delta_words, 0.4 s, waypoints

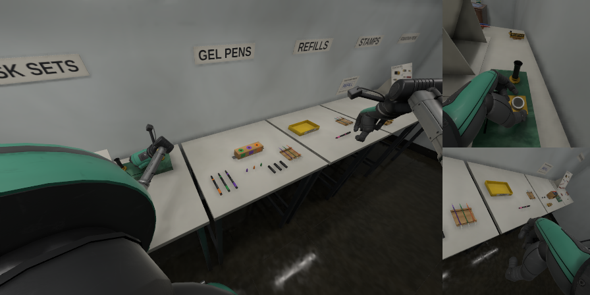R 486 314 446, 0 100 -1, 50 0 87, 26, tips 16 19 107, 16 76 108, 6 43 75, -10 40 66, -22 39 60. L -425 515 554, -44 71 56, 78 -1 62, 23, tips 16 -20 124, 15 -73 125, 6 -43 72, -10 -40 62, -21 -39 56. Base. Head 35 38. Camera 581, -1 63 78, 100 2 0

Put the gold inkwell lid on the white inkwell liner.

R tipaway 0 open 1t500500500i500500500m500500500r500499499l500500500 L right 15 up 26 near 19 open 1t500500500m500500502r500500503l500500503 E500500
